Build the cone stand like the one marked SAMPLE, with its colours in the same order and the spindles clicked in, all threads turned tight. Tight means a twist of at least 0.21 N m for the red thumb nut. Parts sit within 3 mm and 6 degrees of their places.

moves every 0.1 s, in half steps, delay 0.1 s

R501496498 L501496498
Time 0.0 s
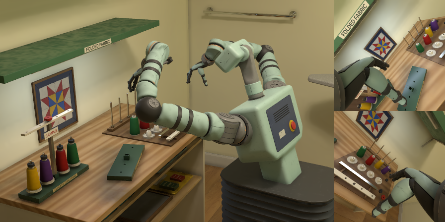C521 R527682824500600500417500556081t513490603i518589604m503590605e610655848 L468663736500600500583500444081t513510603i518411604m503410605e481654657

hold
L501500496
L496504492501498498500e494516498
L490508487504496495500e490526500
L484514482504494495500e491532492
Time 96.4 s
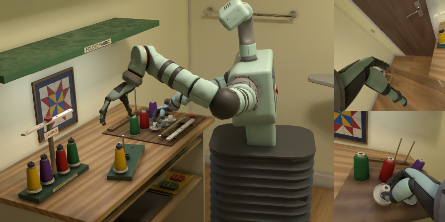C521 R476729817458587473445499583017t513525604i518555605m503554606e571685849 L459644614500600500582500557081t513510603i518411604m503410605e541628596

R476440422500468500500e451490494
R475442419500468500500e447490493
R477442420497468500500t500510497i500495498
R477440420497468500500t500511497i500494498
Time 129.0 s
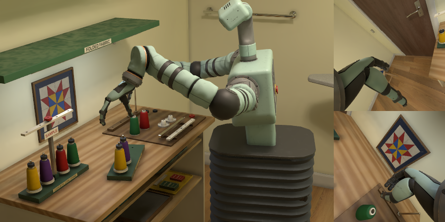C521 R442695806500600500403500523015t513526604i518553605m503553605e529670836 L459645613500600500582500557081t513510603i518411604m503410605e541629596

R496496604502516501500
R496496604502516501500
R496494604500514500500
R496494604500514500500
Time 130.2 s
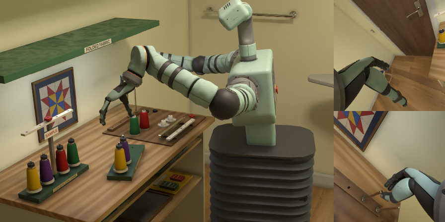C521 R439699859500600500412500548015t513526604i518553605m503553605e533665842 L459645614500600500582500557081t513510603i518411604m503410605e541628596

hold
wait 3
R503496497
hold
hold
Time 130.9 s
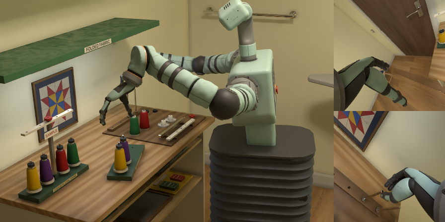C521 R439699858500600500412500548015t513526604i518553605m503553605e533665842 L459645614500600500582500557081t513510603i518411604m503410605e541628596

R503522500
R503546500
R500562500
R500570500
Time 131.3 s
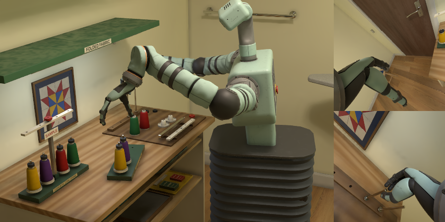C521 R439705858500600500412500548015t513526604i518553605m503553605e533668841 L459645614500600500582500557081t513510603i518411604m503410605e541628596

R501566498
R503552500t500503500i500497500m500497500
R504536498t500505500i500495500m500495500
R503520500t500505500i500494500m500494500
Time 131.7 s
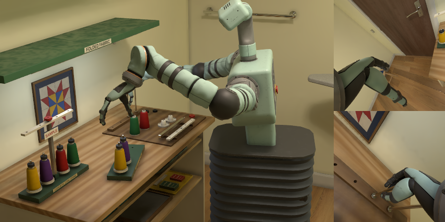C521 R439719858500600500412500548014t513526604i518552605m503552605e533674839 L459645614500600500582500557081t513510603i518411604m503410605e541628596

R503508500t500505500i500494500m500494500
Rt500505500i500494500m500494500
Rt500505500i500495500m500495500
Rt500503499i500497499m500498499
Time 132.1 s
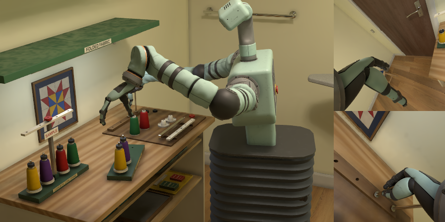C521 R439722858500600500412500548002t513531605i518546606m503546606e533675838 L459645614500600500582500557081t513510603i518411604m503410605e541628596

Rt500507497i499496497m500497497
Rt501509496i499496497
R503492500t501506497i500499498
R503462500t500505498
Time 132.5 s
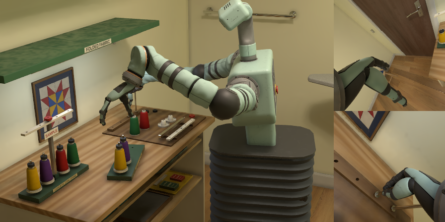C521 R439722858500600500412500548000t513533604i517542605m503545605e533675838 L459645614500600500582500557081t513510603i518411604m503410605e541628596

R503430497500500500500i500499500m501497499
R505414471500494500500
R509414441500488500500t500506498i500497499e505472517
R511424422500486500500m500496498
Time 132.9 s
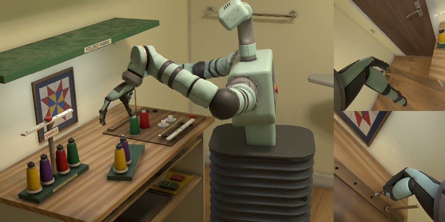C521 R439710855500600500411500546000t513533604i518544605m503546606e534671840 L459644614500600500582500557081t513510603i518411604m503410605e541628596

R512436412500484500500t500507498
R512452402498482499500
R513464395498482499500m501496498
R512474392498480499500t499506498m501495498
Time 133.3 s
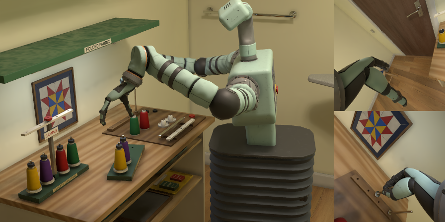C521 R441697836500600500407500536000t514534604i518542604m503545605e535668842 L459645614500600500582500557081t513510603i518411604m503410605e541628596

R512484389498480499500
R513492388500482500500
R515496389500482500500
R514496390498482499500
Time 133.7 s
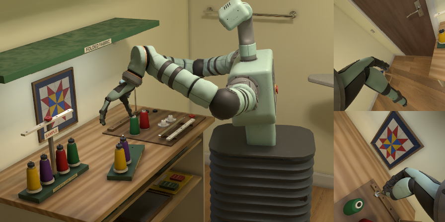C521 R444694812500600501402500522000t514534604i518543604m503545606e531669839 L459645614500600500582500557081t513510603i518411604m503410605e541628596

R514496390497484500500
R514496390499484502500
R512498392500482500500
R512496392498482499500
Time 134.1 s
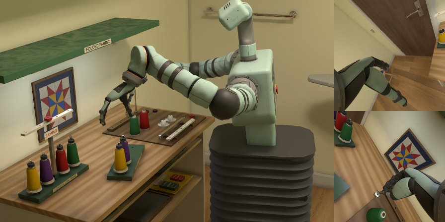C521 R446694788499600500400499510000t514534604i518543604m503545606e525671832 L459645613500600500582500557081t513510603i518411604m503410605e541628596

R515498392498482499500
R515502392499482502500
R514508396499482502500
R512530405498480499500
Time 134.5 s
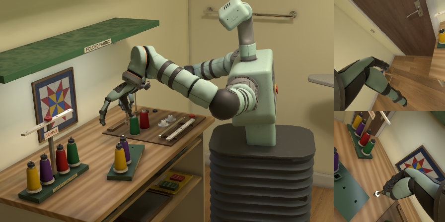C521 R449694763500600500400500496000t514534604i518543604m503545606e517672820 L459645613500600500582500557081t513510603i518411604m503410605e541628596

R511554419500478500500
R508572445499478502500
R505578471499480502500
R505562491499488502500t498507498i499498500m501494497
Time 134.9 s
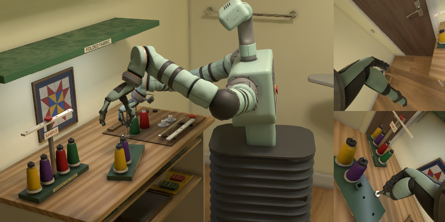C521 R451705745500600501402500480000t514534604i518543604m503545606e515678810 L459645613500600500582500557081t513510603i518411604m503410605e541628596

R504538501499494502500
R503518503t498505498i499499500m500495497
R502504501500498500500t497504498i500500499m500496497
hold
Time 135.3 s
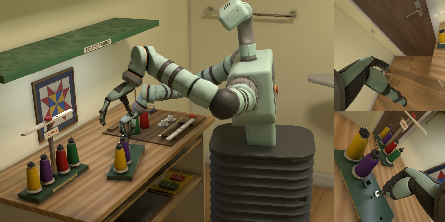C521 R451716744499600500403499474000t513534604i518543605m503545606e517683810 L459645614500600500582500557081t513510603i518411604m503410605e541628596

Rm501495498
Ri500500501
hold
R503496503
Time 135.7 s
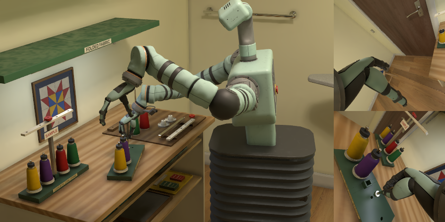C521 R451716744499600500404500473000t513533604i518543605m503546606e517683810 L459645613500600500582500557081t513510603i518411604m503410605e541628596

hold
hold
R503496503499500494500
R506498502500500490500
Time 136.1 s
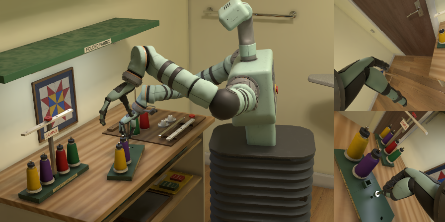C521 R451716744499600500404500473000t513533604i518543605m504546606e517683810 L459645613500600500582500557081t513510603i518411604m503410605e541628596

R504498501500500490500
R504498501501500493500
R503504503501500496500
R503510503
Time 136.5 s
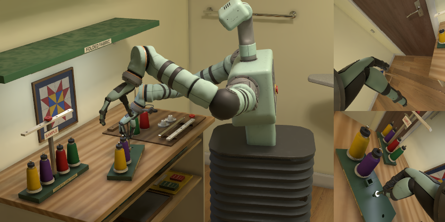C521 R452716744506600501404506473000t513533604i518543605m504546606e516682809 L459645613500600500582500557081t513510603i518411604m503410605e541628596

R500510503
R497506503
R496504505
R497502503
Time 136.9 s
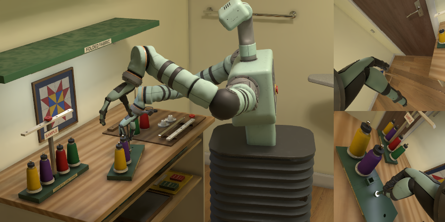C521 R451719744507600501404507473000t513533604i518543605m504546606e516683808 L459645613500600500582500557081t513510603i518411604m503410605e541628596

R500504503t499506498i500499499m500495497
R503506503t500508497
R504506501
hold
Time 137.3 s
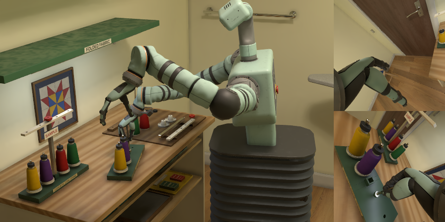C521 R451719744507600501404507473000t513533604i518542605m503544605e517683808 L459645613500600500582500557081t513510603i518411604m503410605e541628596

hold
R502492501
R503480503
R503480503
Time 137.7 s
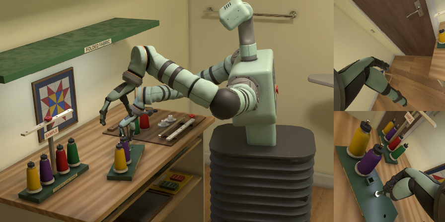C521 R451719744507600501404507473000t513533604i518543605m503545605e516683808 L459645613500600500582500557081t513510603i518411604m503410605e541628596

hold
hold
R502496501
hold
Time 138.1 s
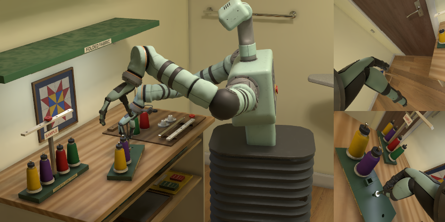C521 R451717744507600501404507473000t513533604i518543605m503545605e516682809 L459645613500600500582500557081t513510603i518411604m503410605e541628596

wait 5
R503496503
hold
R503496503
hold
hold
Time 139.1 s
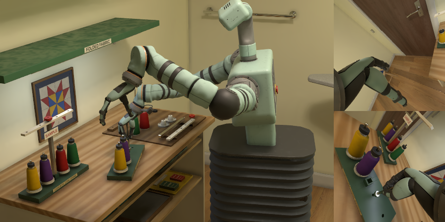C521 R451717745507600501404507473000t513533604i518543605m503545605e516682809 L459645613500600500582500557081t513510603i518411604m503410605e541628596

R506502499499500502500t498507498m501494497
R508506499
R506506502499500502500
R500504503
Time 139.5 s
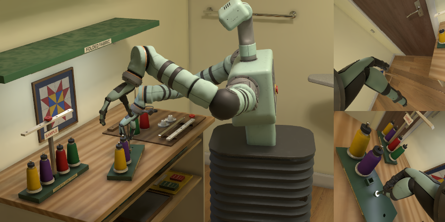C521 R452718744507600500404506473000t513533604i518543605m504545605e517683809 L459645613500600500582500557081t513510603i518411604m503410605e541628596

R497502503
R497502503
R500504503
R504504501
